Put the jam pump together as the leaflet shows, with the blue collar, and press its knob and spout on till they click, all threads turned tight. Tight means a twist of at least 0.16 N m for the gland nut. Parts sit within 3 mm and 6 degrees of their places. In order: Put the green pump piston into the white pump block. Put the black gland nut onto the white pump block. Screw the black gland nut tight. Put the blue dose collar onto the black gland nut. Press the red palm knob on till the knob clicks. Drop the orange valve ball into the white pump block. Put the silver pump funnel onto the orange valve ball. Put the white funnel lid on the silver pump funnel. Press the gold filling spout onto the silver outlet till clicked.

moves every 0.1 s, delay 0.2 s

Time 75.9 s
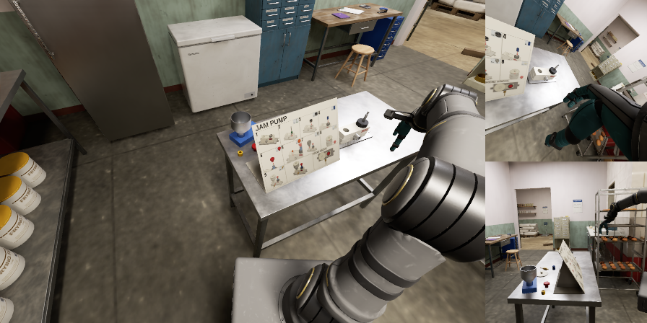C550 R615601356500600500560500580064t512501604i520578605m505577606e557545274 E502550

R501500501 B483543477
B485538480
B487532483
B489526486
B491520489
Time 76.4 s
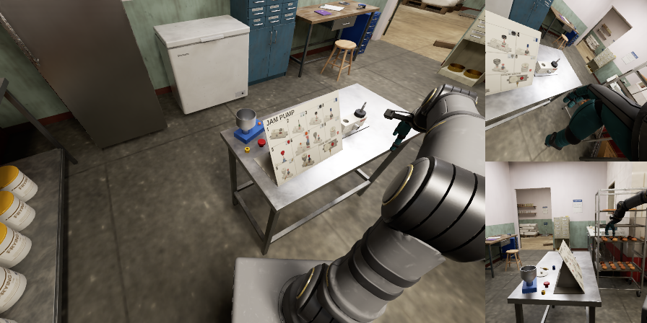C550 R615601356500600500560500580064t512501604i520578605m505577606e556545273 E502550

B494514493
B497507496
hold
B501503497
B501508495
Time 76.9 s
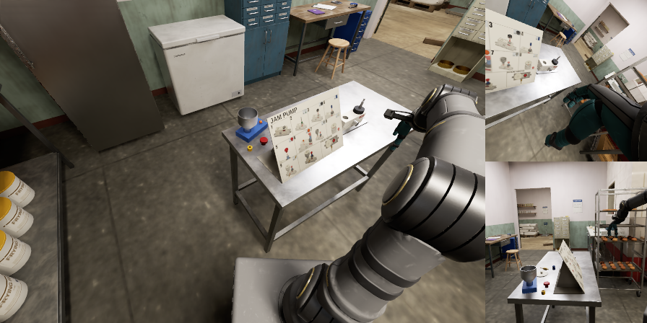C550 R616600356500600500560500580064t512501604i520578605m505577606e554545272 E502550

B501512492
B502516489
B503519485
B503523483
B504528480
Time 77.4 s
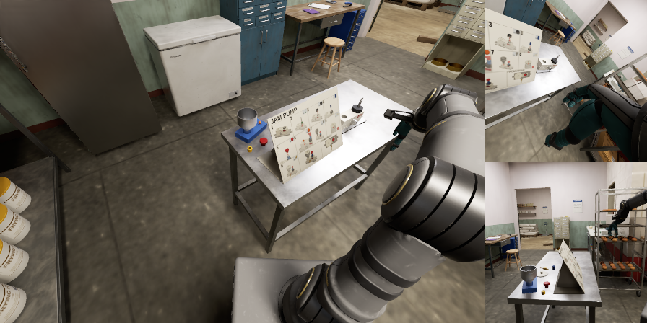C550 R615601356500600500560500580064t512501604i520578605m505577606e554545272 E502550

B504532477
B505535474
B505538472
B506542470
B507545467
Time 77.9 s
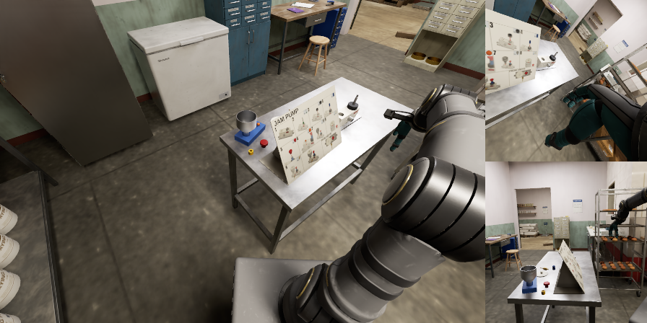C550 R615601356500600500560500580064t512501604i520578605m505577606e555545272 E502550

B507549464
B508552462
B508554460
B509557459
B509560457
